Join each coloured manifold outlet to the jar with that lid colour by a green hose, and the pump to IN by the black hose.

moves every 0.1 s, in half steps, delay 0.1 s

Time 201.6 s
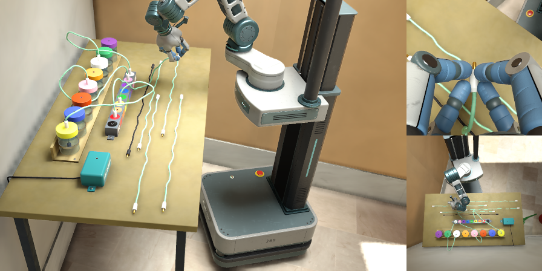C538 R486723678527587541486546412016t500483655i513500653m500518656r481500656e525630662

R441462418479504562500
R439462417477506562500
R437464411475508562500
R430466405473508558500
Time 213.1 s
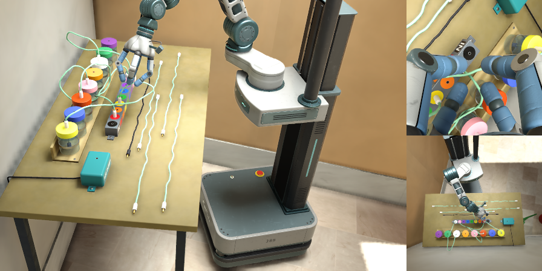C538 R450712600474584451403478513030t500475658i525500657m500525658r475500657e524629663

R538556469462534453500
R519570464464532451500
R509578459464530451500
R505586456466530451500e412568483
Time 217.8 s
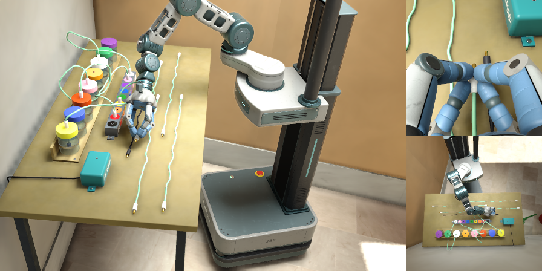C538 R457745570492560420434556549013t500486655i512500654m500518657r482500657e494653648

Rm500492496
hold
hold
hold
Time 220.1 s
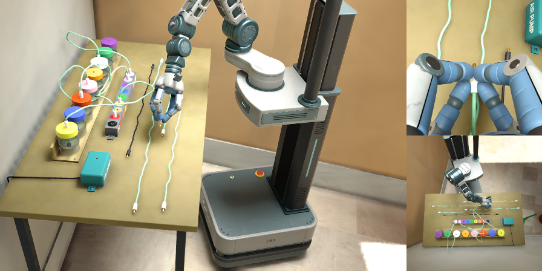C538 R478733580480572433411514543013t500486655i512500654m500518657r482500657e523631655

R464446549540468545500
R453454546542468543500
R447460544543468543500
R441466543545468541500
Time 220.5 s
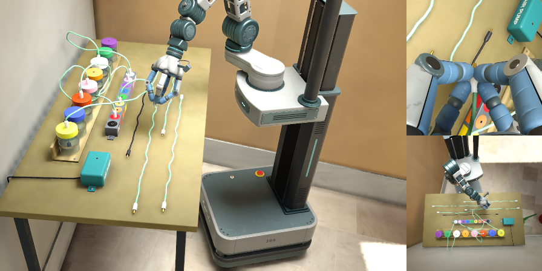C538 R472722591468580449405475520013t500486655i512500654m500518657r482500657e535626662

R439472541545468539500
R433478541547468536500
R431484540549468534500
R427494540549468532500
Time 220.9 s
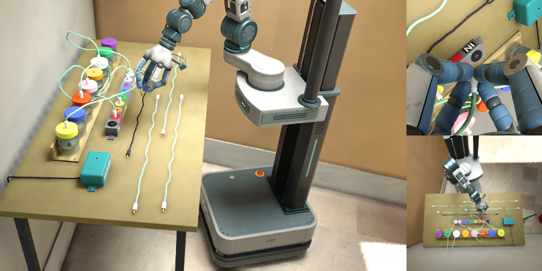C538 R460716600455583466415449486013t500486655i512500654m500518657r482500656e537625662

R425508536551466530500
R424536534552468528500
R434564525552470526500t500501499i498500499r509500496
R453592516546474522500e443540434
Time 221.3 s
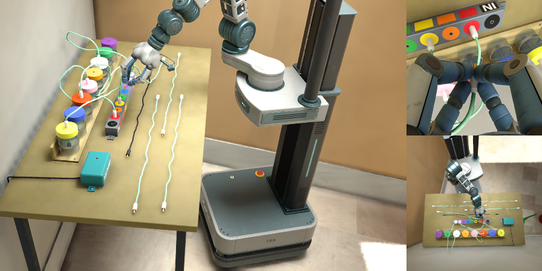C538 R445718609444581483435445448013t500486655i512500654m500518657r482500656e530627655

R477602508537480517500t500501500
R492588505521488510500m500491496
R498564498i499500500
R500534500
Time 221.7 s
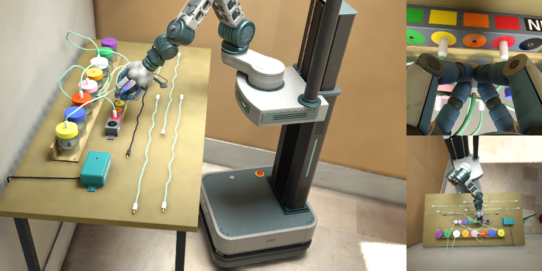C538 R438736612437577495451455426013t500487655i511500653m500518657r482500656e519635643

R502512502
hold
hold
hold
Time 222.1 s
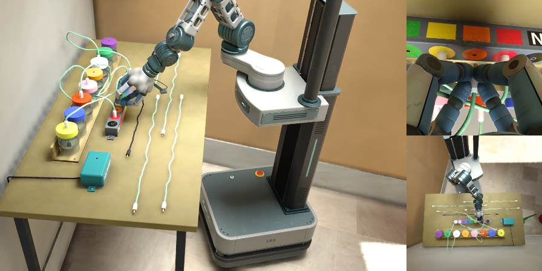C538 R438741612436577495451455426013t500487655i511500654m500518657r482500656e517636641

hold
hold
R500500500502500500500
hold
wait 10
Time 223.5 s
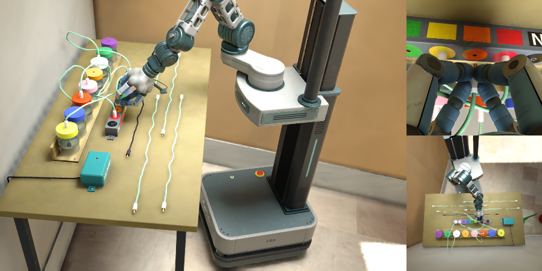C538 R438741612436577496451455425013t500487655i511500654m500518657r482500656e517637640

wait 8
R500510500504500500500
R498518500508502497500
R498518498
R500512500502500500500
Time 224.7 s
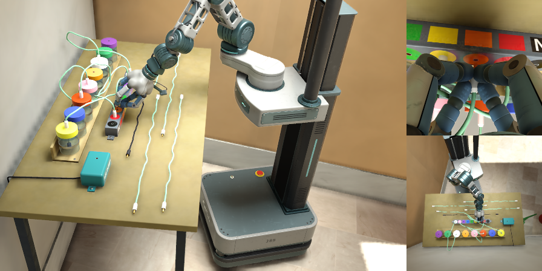C538 R438743612437578499450458424013t500487655i511500654m500518657r482500656e516638639

R500510502
R500510502
hold
hold
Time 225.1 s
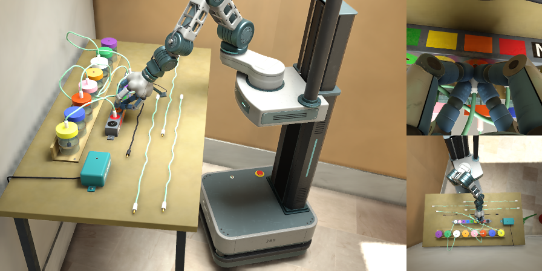C538 R438745612436577499450458424013t500487655i511500654m500518657r482500656e515639637

hold
hold
hold
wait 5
R500508500t500502499i497500498m500488495r511500495
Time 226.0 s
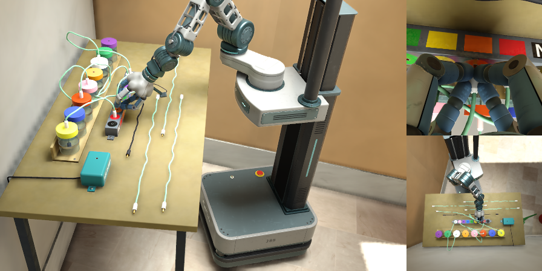C538 R438745612436577499451458424013t500487655i511500654m500518657r482500656e515639637

R500514500t500506497i491500495m500482491r517500492
R500518500t500507496i490500494m500481490r518500491
R500518500i491500495m500481490
R502514500i491500495
